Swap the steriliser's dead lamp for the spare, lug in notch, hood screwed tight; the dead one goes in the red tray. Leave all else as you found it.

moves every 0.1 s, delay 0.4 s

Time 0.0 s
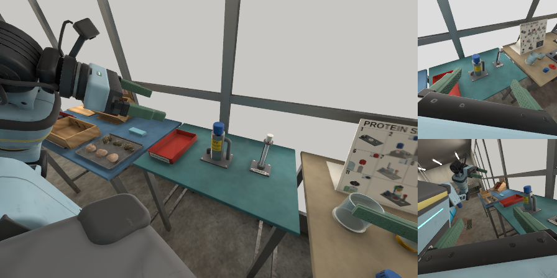C535 R549553267421508561561508579110e608599177 L469532333570550551550516415110e383565311 E538535

hold
B500501500
B501504502
B503509504
B504513505
B505518507
B507521508
B508525510
B509528511
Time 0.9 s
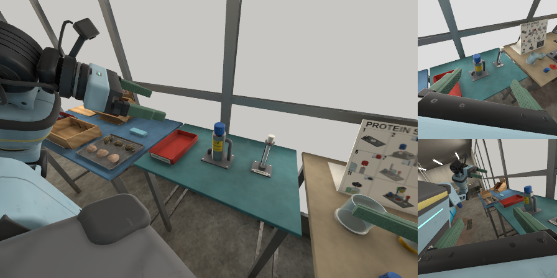C534 R549553267421508561561508579110e608599178 L469532333570550551550516415110e382565312 E538535

B509531512
B510533513
B510535514
B510536514
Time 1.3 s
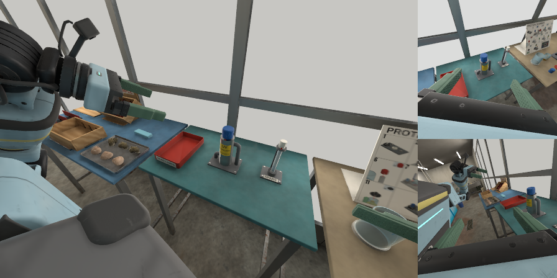C535 R549553267421508561561509579110e607599179 L469532333570550551550516415110e382564312 E538535

B511537515
B512537515
B511537515
B511537515
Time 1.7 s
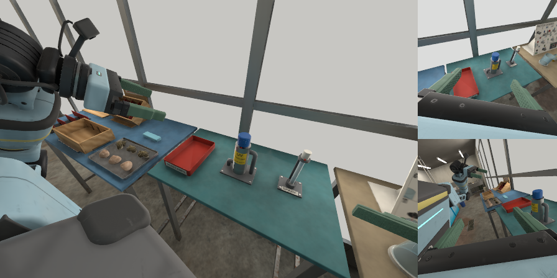C535 R549553267421508561561509579110e607599179 L469532333570550551550516415110e382564312 E538535

B511537515
B510535514
B510532512
B509529511
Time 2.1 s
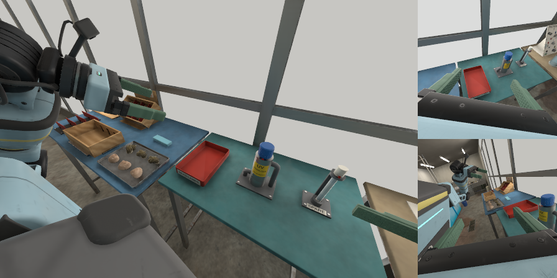C535 R549553267421508560561509579110e607599179 L469532333570550551550516415110e381564312 E538535

B508527511
B507524510
B506520508
B505516506
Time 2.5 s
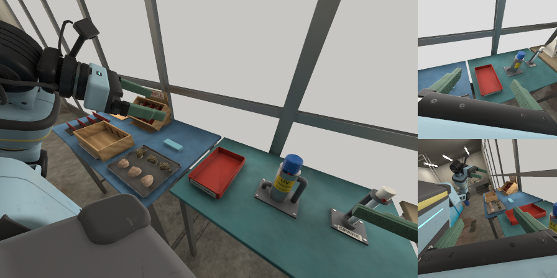C535 R549553267421508561561509579110e608599179 L469532333570550551550516415110e382565312 E538535

B504512505
B502508503
hold
hold
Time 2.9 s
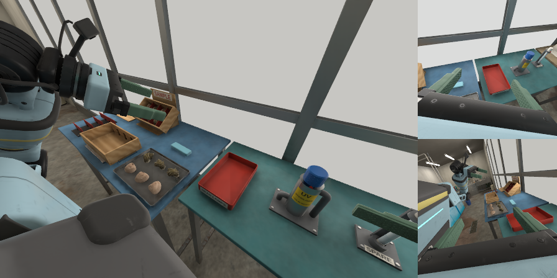C535 R549553267421508561561509579110e608599178 L469532333570550551550516415110e383564311 E538535

hold
hold
hold
hold
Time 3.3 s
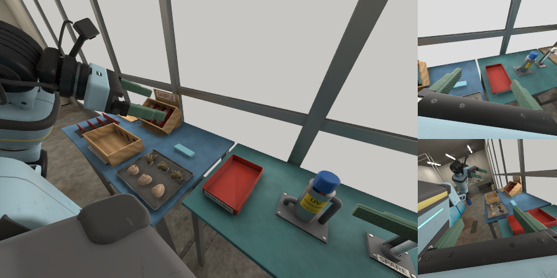C535 R550553267421508561561509579110e609599177 L469532333570550551550516415110e384565311 E538535

hold
hold
E495500
E474501
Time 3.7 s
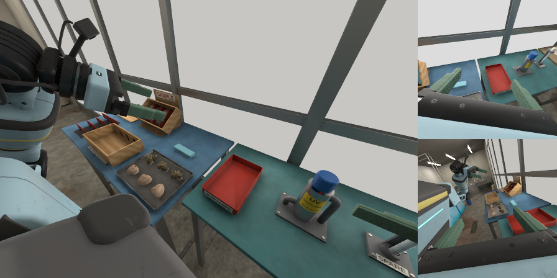C535 R549553267421508561561509579110e608599177 L469532333570550551550516415110e383565311 E538535

E442502
E411503
E392503
E391503
E410503
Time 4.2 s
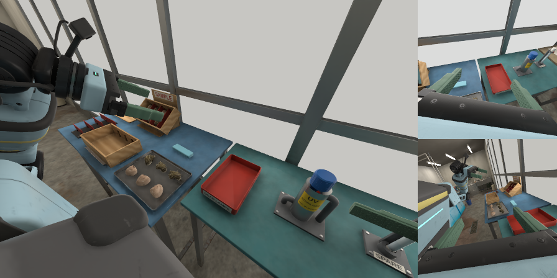C535 R547553269417508556556509582110e611599183 L463532331567550555555516418110e379564304 E535535

E444502
hold
hold
hold
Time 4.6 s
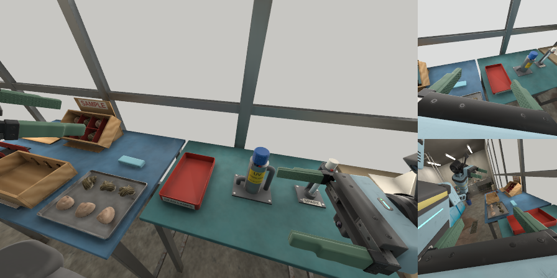C535 R525552285401508515516509598110e620599234 L423532305537550578585516449110e358564245 E510536

hold
hold
hold
hold
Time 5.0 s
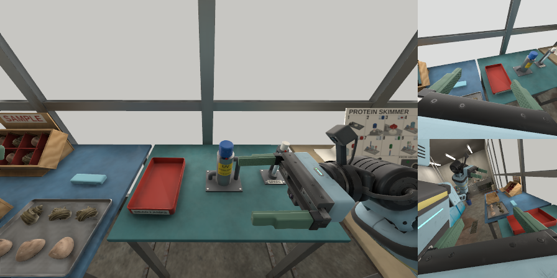C536 R517552288400508501502509600110e618599251 L413532293526550582591516462110e357564224 E502536

Le501503505
Le502506510
Le503507513
Le503507513
L499500500e504507514
Le505507516
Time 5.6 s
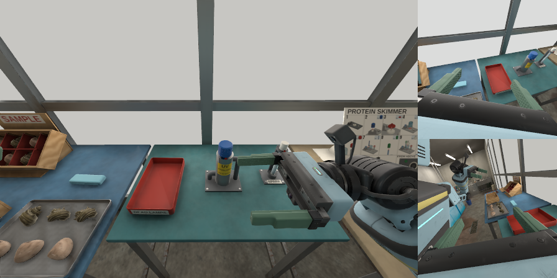C536 R517552288400508501502509600110e618599251 L413532293526550582591516461110e357565227 E502536

Le505508516
Le506507518
Le507507520
L500500500500500500470e508506519
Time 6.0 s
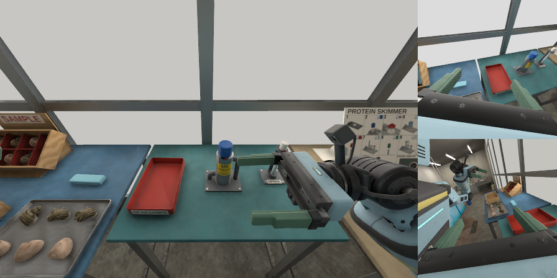C536 R517552288400508501502508600110e618598251 L413532293526550582591516461110e359568233 E502536

L504502506501502504500e503501508
L510506515502504508500e498494498
L516509525502508513500e495488496
L521511533503511518500e496484503
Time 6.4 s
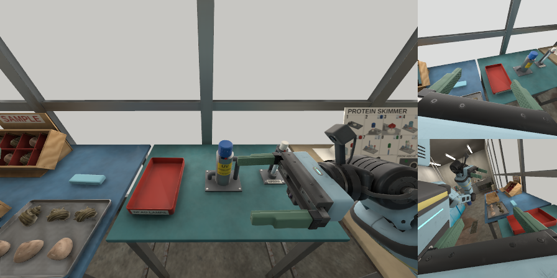C536 R517552288400508501502509600110e618598251 L413532293526550582591516461110e362571241 E502536

L523512536504512519500e499484511
L523513536504512519500e503488518
L523512536505512519500e509494527
L526513540505514521500e517501538
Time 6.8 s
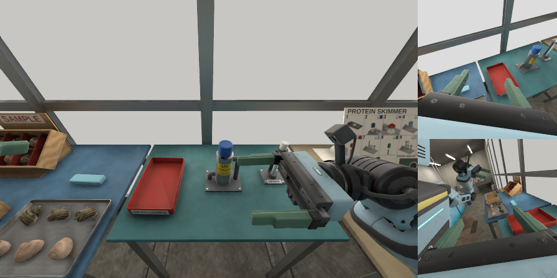C536 R517552288400508501502508600110e618599251 L420535303526552581581534452080e361567241 E502536

L530516546505516524500
L533517548505518527500
L536518546504520529500
L539517542503522530500
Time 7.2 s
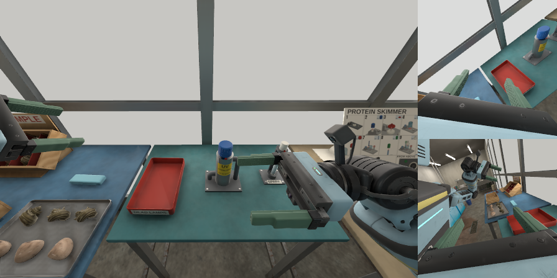C536 R517552288400508501502508600110e618599251 L432542322525555579552561441080e365564253 E502536

L542517539502524531500
L545518534500526533500
L547518528497528534500
L548517520495531533500
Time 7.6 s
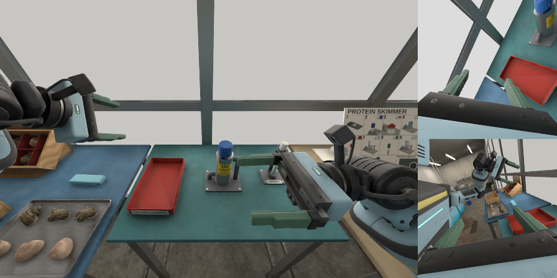C536 R517553288400508501502509600110e618599251 L446548339524561575509576436080e379564272 E502536

L549516513493533531500
L548515505491533529500
L549514499489534528500
L548513495487536525500
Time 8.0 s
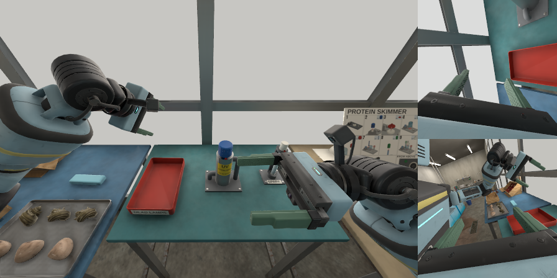C536 R517553288400508501502509600110e618599251 L466556351520575563446563444080e396558288 E502536

L548512492485537522500
L547511490485538519500e555476509
L546510489485538516500e559477505
L542509490485536513500e558482499
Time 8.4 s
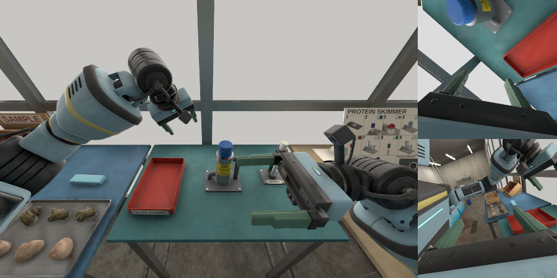C536 R517553288400508501502509600110e617599251 L487563351513590541405524478080e418548297 E502536

L536508492486531509500e555482495
L526506495489523505500e543486493
L517503497493516503500
L508502498497508501500
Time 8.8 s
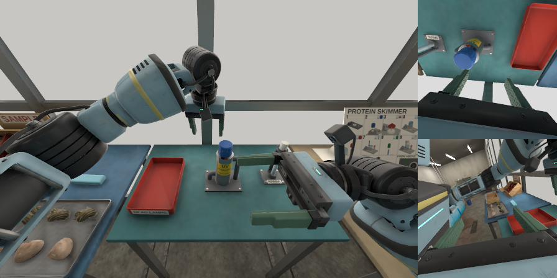C536 R517552288400508501502508600110e617599251 L507567346504599513405500531080e443538299 E502536

L503500500
L500500501500500500500
hold
L500500500
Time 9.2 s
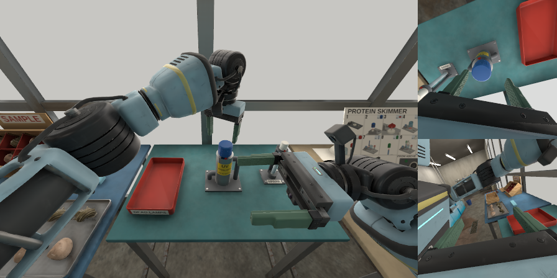C536 R517552288400508501502509600110e617598251 L516569344500600500416500555080e457534297 E502536

hold
hold
L502509499500503500484
L504518499500506500500
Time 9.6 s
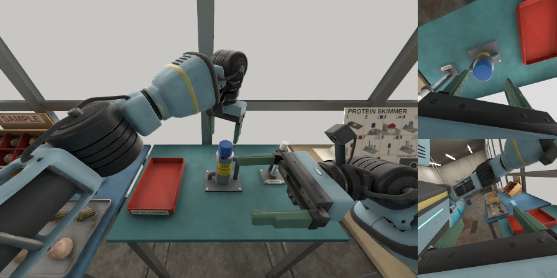C536 R517552288400508501502508600110e617598251 L516569344500600500416500555080e458534297 E502536

L505524499500507500500
L505525498500508500500
L504522498500507500500
L503515499500505500500
L501508499
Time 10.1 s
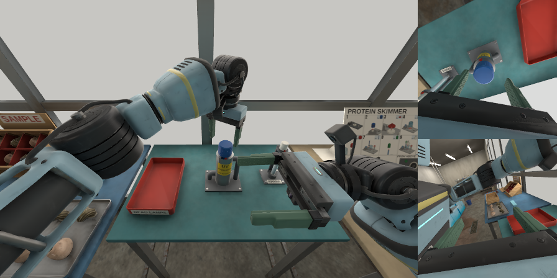C536 R517552288400508501502509600110e618598251 L517574344500600500419500559080e458537297 E502536

hold
L500500500
L500500500500500500460
L500500500500500500460
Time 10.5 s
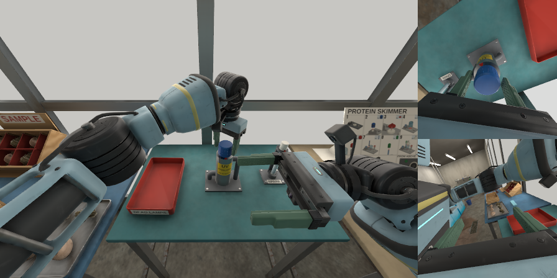C536 R517552288400508501502509600110e618598251 L519582343500600500425500567064e457541298 E502536

L500500500500500500460
L501500500500500500460
L501500500500500500490
L501500500500500500490
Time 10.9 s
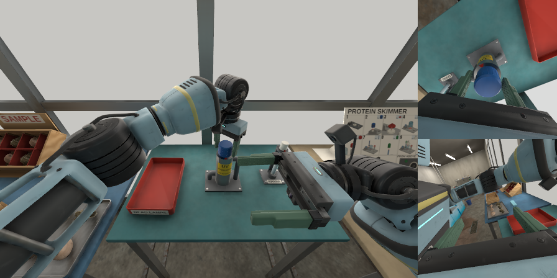C536 R517552288400508501502508600110e618598251 L519582343500600500425500566055e457541298 E502536

L501500500500500500490
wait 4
L501500500500477500500
L500500501500454499500
L500500501500445499500
L500500501500444499500
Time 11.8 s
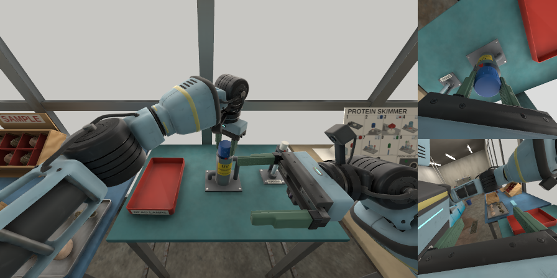C536 R517552288400508501502509600110e618598251 L519582343500600500425500566049e457541298 E502536

L500500501501444499500
L500500501501445498500
L500500501501445498500
L500500501501445498500
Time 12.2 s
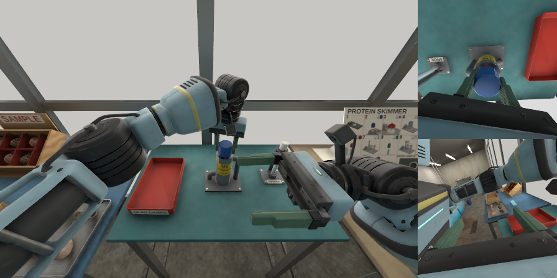C536 R517552288400508501502508600110e618598251 L518582343499600500400499509049e458541298 E502536

L500500501501445498500
L499500501501445498500
L499500501502445498500e495507501
L499500501502445498500
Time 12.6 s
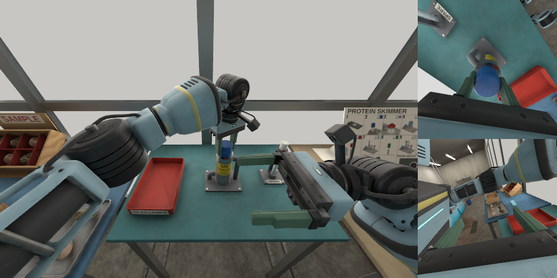C536 R517552288400508501502509600110e617598251 L519582343499600499427499432049e459542297 E502536

L499500501502445499500
L499500500502446499500
L499500500502445499500
L499500500502445500500
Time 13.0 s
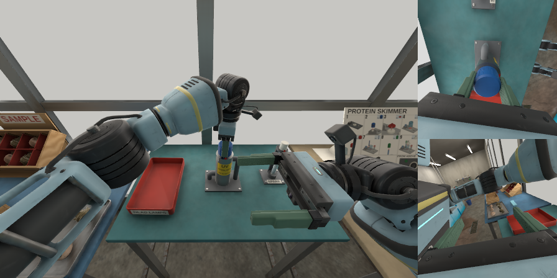C536 R517552288400508501502509600110e617598251 L519582343499600498500498400049e459543297 E502536

L499500500502445500500
L499500499501445500500
L499500499501445500500
L499500499501445500500
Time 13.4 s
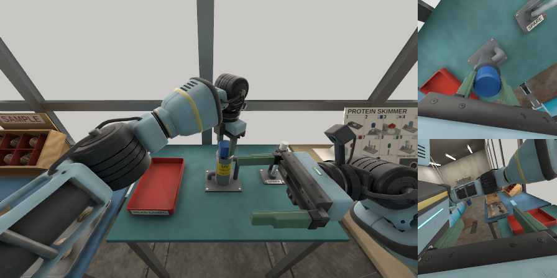C536 R517552288400508501502509600110e617598251 L519582344500600499574499433049e459544297 E502536

L500500499501446500500
L500500499501445499500
L500500499501446499500
L500500499501445499500
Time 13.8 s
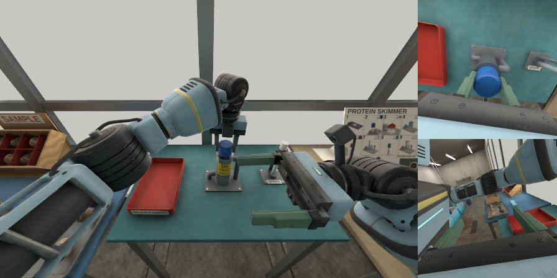C536 R517552288400508501502509600110e617598251 L519582344500600499600500508049e459545297 E502536

L501500499501445499500e501507500
L501500499501445499500
L501500500501445499500
L501500500502449499511
